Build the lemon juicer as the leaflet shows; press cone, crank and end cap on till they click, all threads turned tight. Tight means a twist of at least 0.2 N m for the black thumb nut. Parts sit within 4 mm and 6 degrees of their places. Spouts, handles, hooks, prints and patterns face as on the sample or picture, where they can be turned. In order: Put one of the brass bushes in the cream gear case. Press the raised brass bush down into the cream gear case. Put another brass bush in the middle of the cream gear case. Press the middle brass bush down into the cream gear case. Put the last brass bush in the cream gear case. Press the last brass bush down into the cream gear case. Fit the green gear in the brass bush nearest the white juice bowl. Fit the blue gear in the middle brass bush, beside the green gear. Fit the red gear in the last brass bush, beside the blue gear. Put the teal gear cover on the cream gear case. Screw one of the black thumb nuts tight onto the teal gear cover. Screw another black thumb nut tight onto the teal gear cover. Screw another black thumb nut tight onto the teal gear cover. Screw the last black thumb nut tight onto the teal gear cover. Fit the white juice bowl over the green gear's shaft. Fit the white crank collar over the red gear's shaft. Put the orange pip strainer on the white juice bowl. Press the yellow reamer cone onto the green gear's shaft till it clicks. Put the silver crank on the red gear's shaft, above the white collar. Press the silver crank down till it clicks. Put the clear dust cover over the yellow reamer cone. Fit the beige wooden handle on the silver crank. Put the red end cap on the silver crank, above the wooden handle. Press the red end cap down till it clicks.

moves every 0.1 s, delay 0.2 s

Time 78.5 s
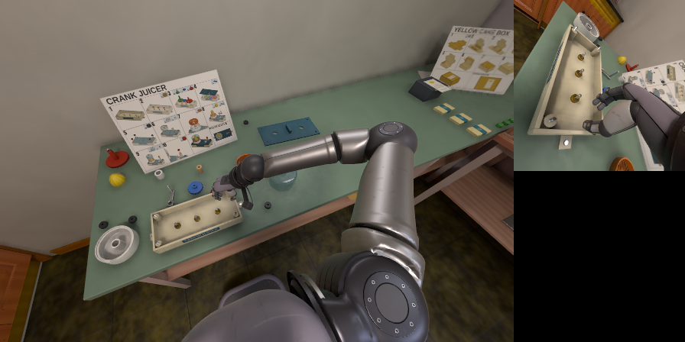C555 R480637324500600500402500518030t513518605i520561605m505561605r492534556e574567311 E478555

R550491537500504499500
R551491537500504499500
R551491537500503500500
R551491537500503500500
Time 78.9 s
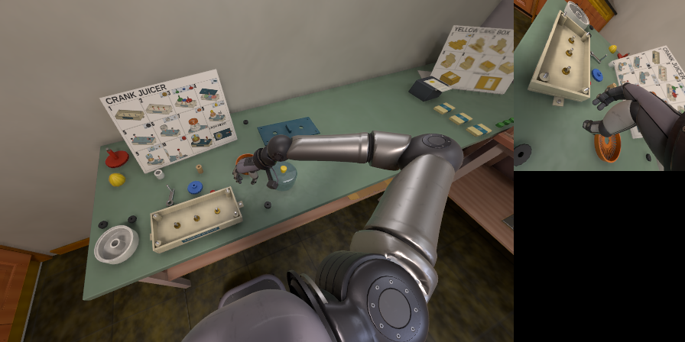C555 R497632337500600500403500523030t513518605i520561605m505561605r492534556e586568302 E478555

R550493538501503500500
R550494538501504499500
R551497538501504499500
R551498538500504499500
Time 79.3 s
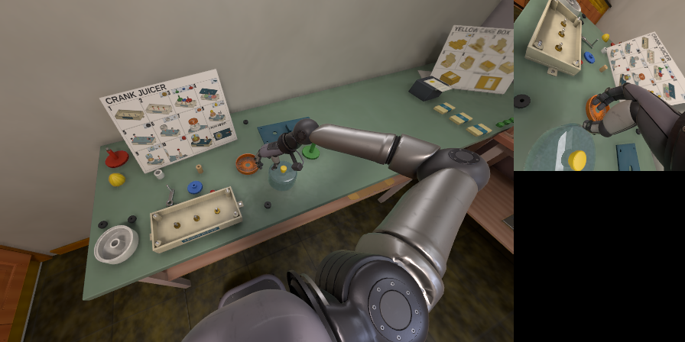C555 R515630350499600500404500527030t513518605i520561605m505561605r492534556e591569297 E478555

R551500538500504500500
R551500538500504500500
R551501538500504500500
R551501537500504499500
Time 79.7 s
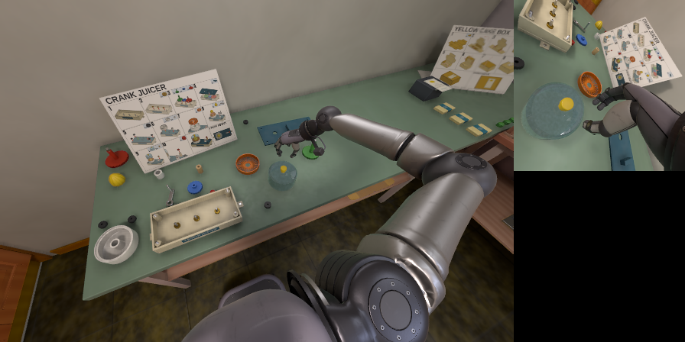C555 R533629364500600500405500531030t513518605i520561605m505561605r492534556e591569296 E478555

R550501537501504499500
R548500536501504499500
R541500531
R532499524500503500500
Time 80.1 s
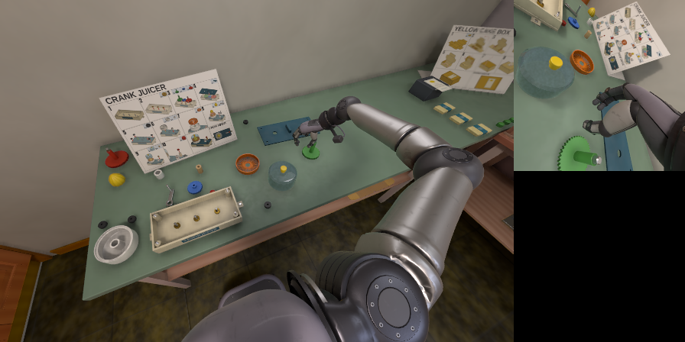C555 R553630379500600500407500536030t513518605i520561605m505561605r492534556e586570302 E478555

R519499514
R509499506
hold
hold
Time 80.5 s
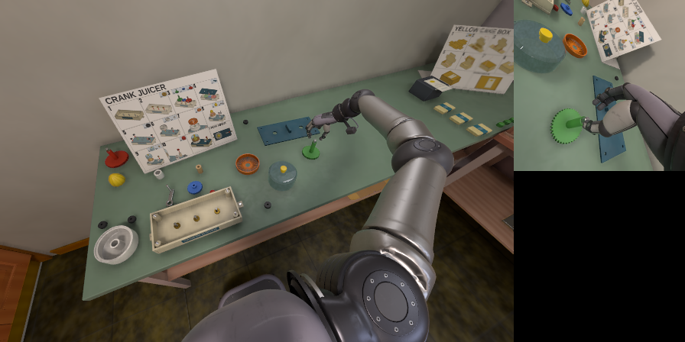C555 R561630385499600500408500539030t513518605i520561605m505561605r492534556e580571306 E478555

hold
R500508499
R500517500
R499522500
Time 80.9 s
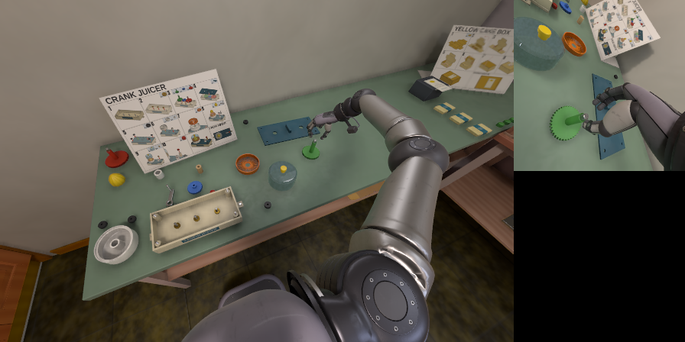C555 R561630385500600500408500539030t513518605i520561605m505561605r492534556e580571307 E478555

R499521499
R499517499
R499512499
R499507499
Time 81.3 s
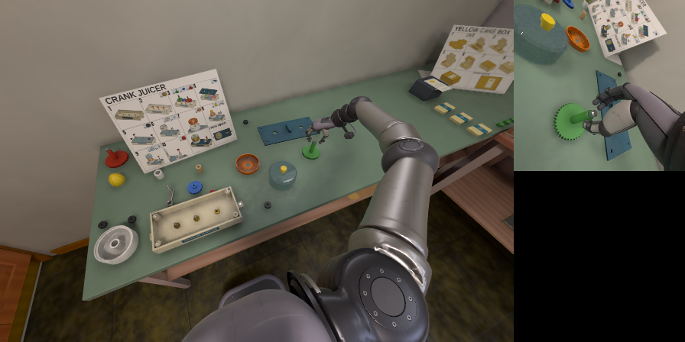C555 R562638385500600500408500539030t513518605i520561605m505561605r492534556e578574308 E478555

hold
hold
hold
hold
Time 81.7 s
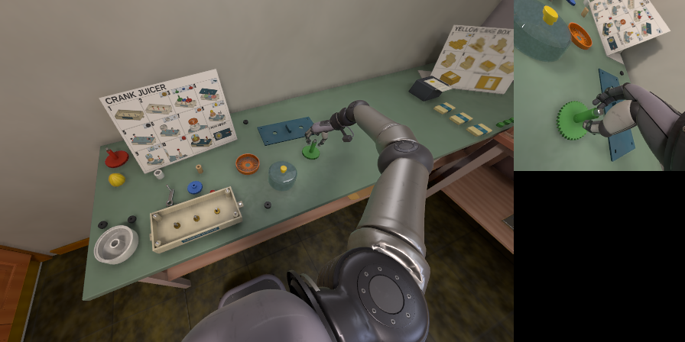C555 R561640385500600500408500539030t513518605i520561605m505561605r492534556e578575309 E478555

hold
R499498498
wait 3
Rt500505500i500495500m500496500
Rm500495500
Rt500506500i500494500m500495500
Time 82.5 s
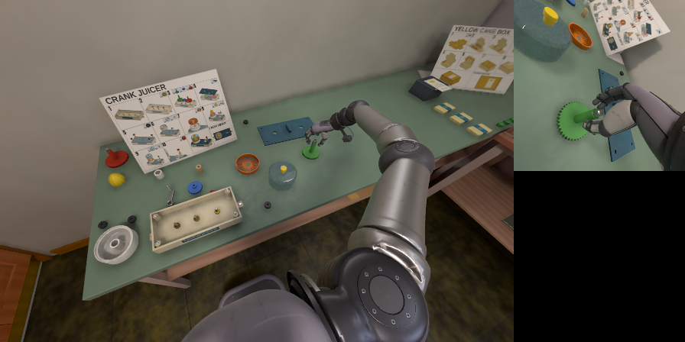C555 R561640385500600500408500539030t513518605i520561605m505561605r492534556e578575308 E478555

Rt500505500i500494500m500495500
Rt500505500i500494500m500495500
Rt500505500i500494500m500495500
Rt500506500i500494500m500494500
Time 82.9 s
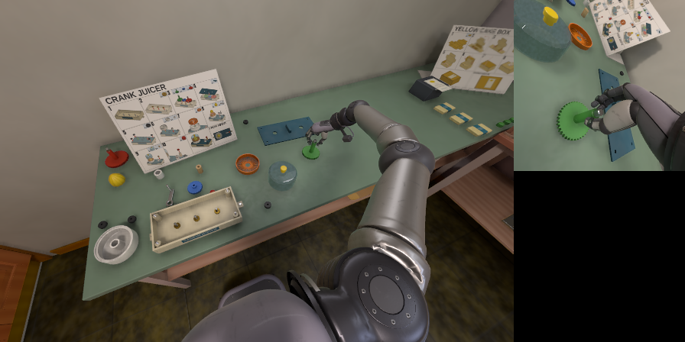C555 R561640385500600500408500539016t513525605i520553606m505554605r492534556e578575308 E478555

Rt500504499i499498499m500498499
Rt500509497i499496498m500497498r500500499
Rt501515494i499495497m500495496r500500497
Rt501516494i499493497m500493496
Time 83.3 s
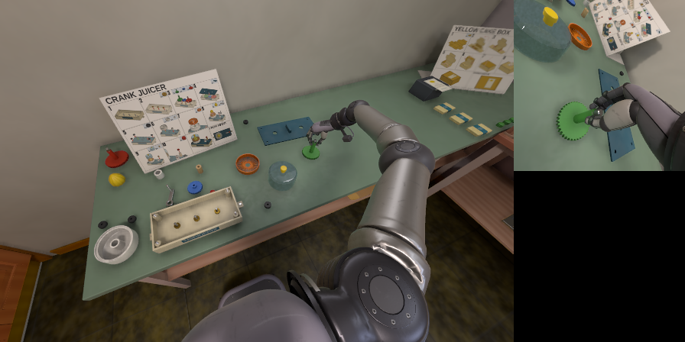C555 R561640385500600500408500539012t513527605i520550606m505552606r492534556e578575308 E478555

hold
Rt501514495r500500498
Rr500500498
hold
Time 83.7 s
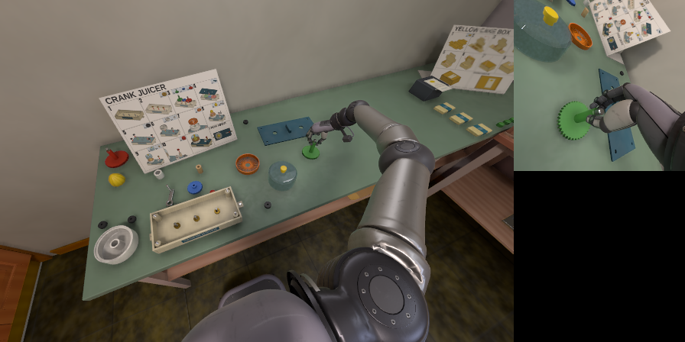C555 R561640385500600500408500539010t513528604i521550605m506552605r492534552e578575308 E478555

Rr500500498
R498496498
R492486494501499499500e510495493
R485474489r500501498
R473465481501498500500
R463462475500497500500
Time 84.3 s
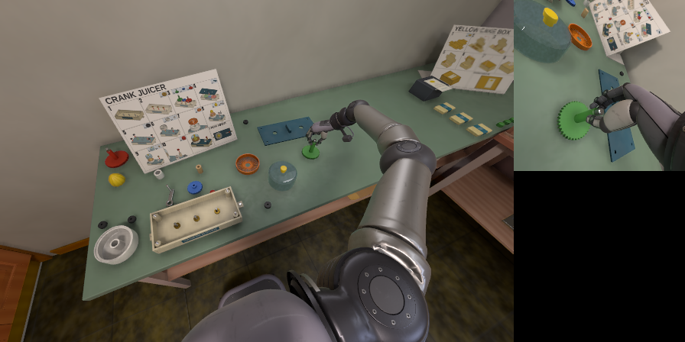C555 R560638384500600500408500538010t513528604i521550605m506552605r492534550e581574306 E478555

R455462470
R452464468500497500500t502514495r500501499
R451467467500497500500
R449470466500496501500
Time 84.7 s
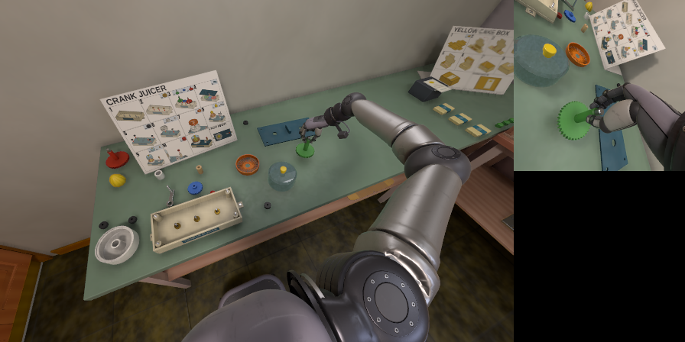C555 R548626376501600500407500536010t513528604i521550605m506552605r492535548e589569299 E478555

R448476465
R446483464499497500500
R446490464499497500500
R445495463500496500500e495500506
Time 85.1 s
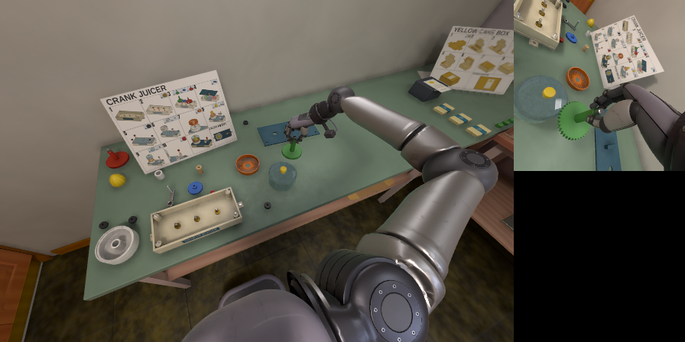C555 R531617365500600501405500532010t513528604i521550605m506552605r492536547e591567296 E478555

R444500463e493500508
R444503463500497501500e490497511
R444504463500497501500
R444505463500496500500
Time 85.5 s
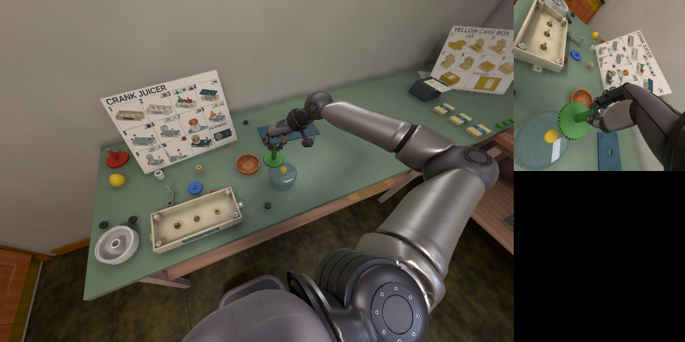C555 R512615352501600501404500529010t513528604i521550605m506552605r492536547e589566299 E478555

R444506463500496500500
R445506463
R445505463500497501500
R445505463500497501500e461490524
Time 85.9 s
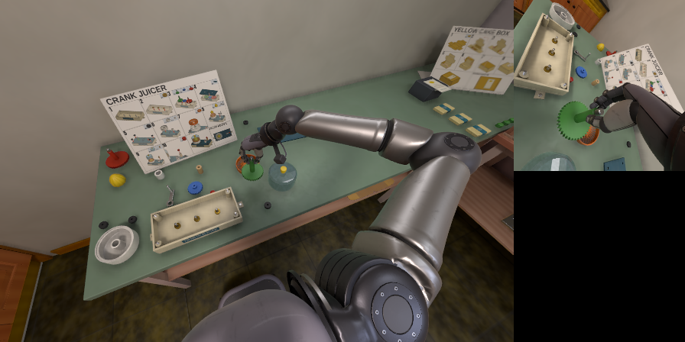C555 R493618339501600501403500524010t513528604i521550605m506552605r492536547e581562306 E478555

R445505463500497500500e456491524
R445506463500497500500
R445507463500497500500
R444509463500497501500
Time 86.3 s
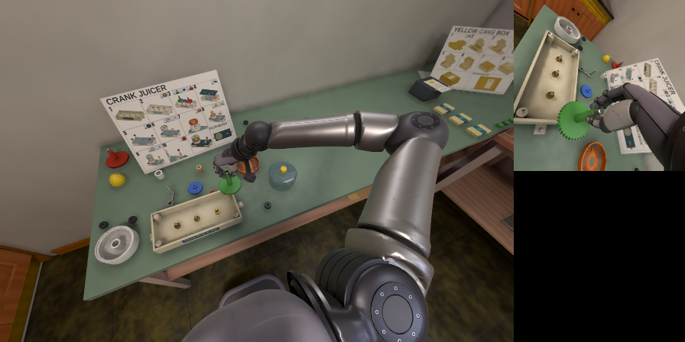C555 R474620327501600501402501521010t513528604i521550605m506552605r492536547e566558314 E478555

R445510463500497501500e442499515
R445511463500497501500e441504512
R447511464500497500500e441507508
R448512465500497500500e442508504
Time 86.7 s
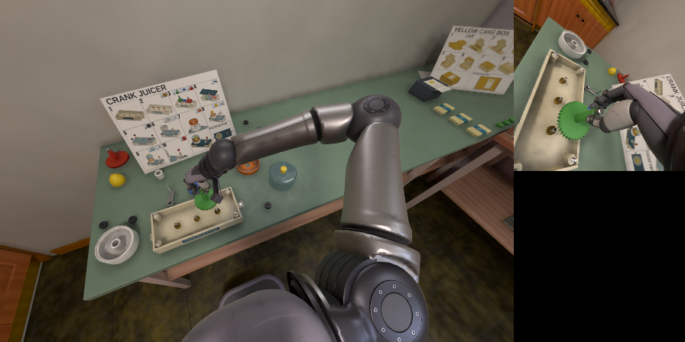C555 R456623314500600501402500517010t513528604i521550605m506552605r492536547e547556319 E478555

R456511470e449508500
R465508476500498501500e460508498
R479504485
hold
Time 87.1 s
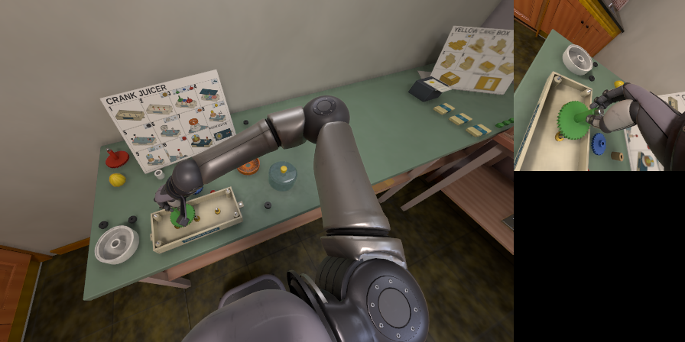C555 R439627303501600501401501514010t513528604i521550605m506552605r492536547e529559320 E478555

hold
R500499499
hold
hold
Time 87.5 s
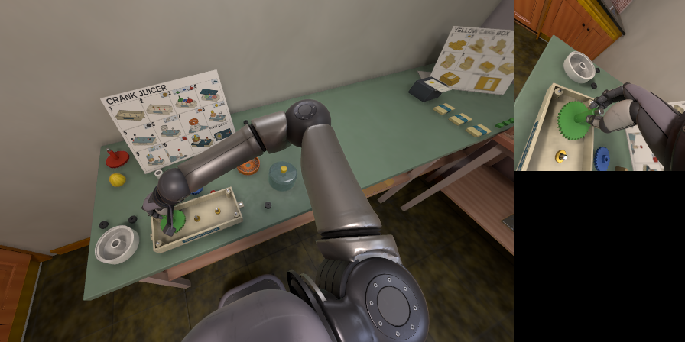C555 R435628300500600500401500513010t513528604i521550605m506552605r492536547e526559320 E478555

hold
R500500500
R501500500
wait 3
R500503499
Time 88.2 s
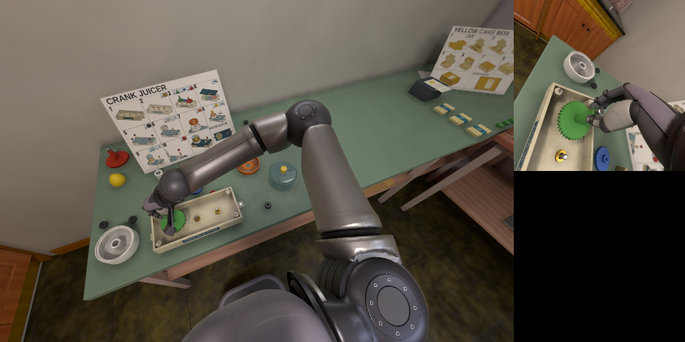C555 R435628300500600500401500513010t513528604i521550605m506552605r492536547e526559320 E478555

R500507499
R500511499
R499513499
R499514499
R500514498
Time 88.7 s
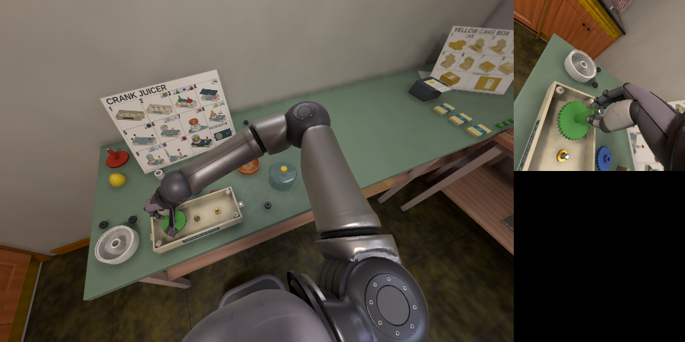C555 R435631300500600501401500513010t513528604i521550605m506552605r492536547e525561320 E478555

R500512499
R500509499
R500506499
R500503499
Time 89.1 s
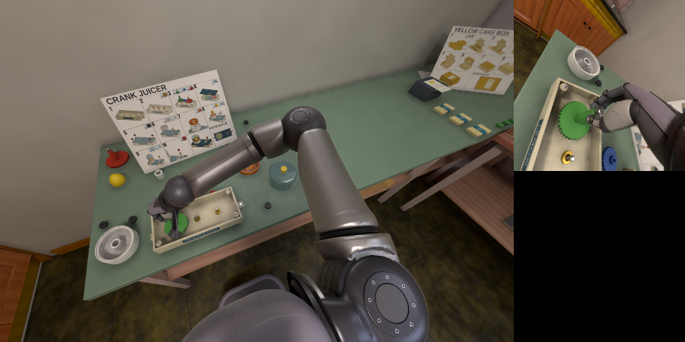C555 R435635300500600501401500513010t513528604i521550605m506552605r492536547e525564320 E478555

hold
hold
R500501499t501507498i499497499m499497499
R500500499t500501500i500500501m500500501
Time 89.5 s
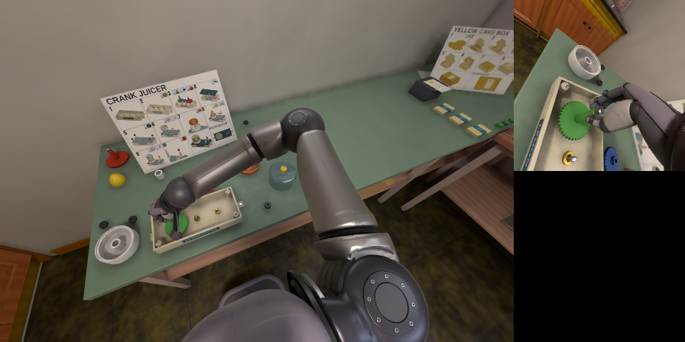C555 R435636300500600501401500513012t513527605i521550606m505553605r492536547e524564320 E478555

Rt500499500i500502500m500502500
Rt500497500i500503500m501503500
R500499499t500496499i500504499m500504499
R500495499t500492500i500508500m500508500r500499502
R500484500i500507500m500505500r500499504
R500475503i500505500r500499505e506486499
R502479517r500499505e511489500
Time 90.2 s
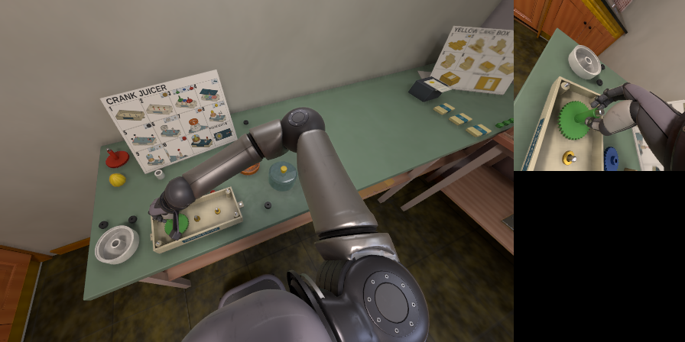C555 R435635300500600500401500513024t513521604i521557605m506559605r492535548e525563320 E478555

R505491531i499501500r500499504e513495501
R507508544e515506503
R508519549
R509526551r500500501
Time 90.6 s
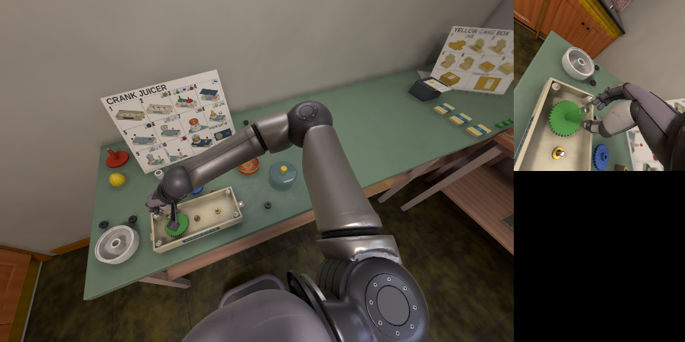C555 R436630307500600501401500513030t513518605i520560605m506560605r492534554e529560321 E478555

R509527550
R508526549
R508525546e502526502
R506522540
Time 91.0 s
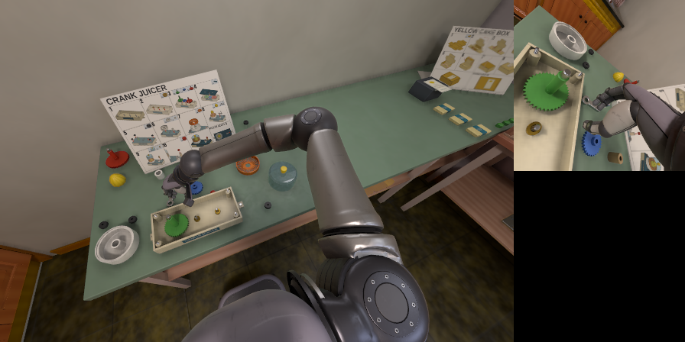C555 R439638325500600500401500513030t513518605i520560605m506560605r492534555e531567321 E478555

R505517531
R503510518
hold
R500500501
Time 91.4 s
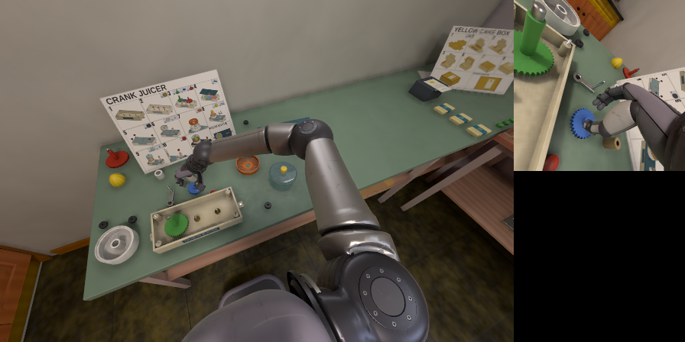C555 R441646339500600500401500513030t513518605i520560605m506560605r492534555e531574321 E478555

hold
hold
R500507499
R500514499
R500518498
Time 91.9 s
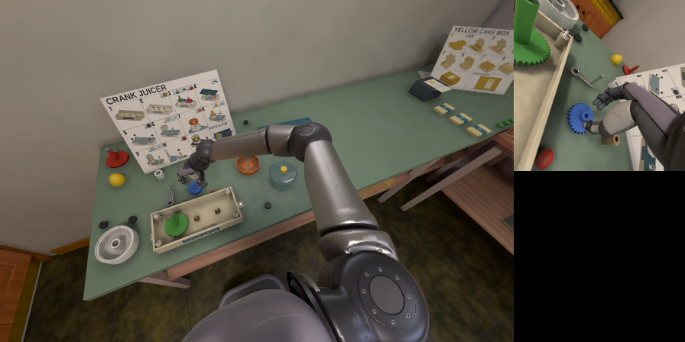C555 R441646339500600500401500514030t513518605i520560605m506560605r492534555e531574321 E478555

R500514499
R499508499
hold
hold
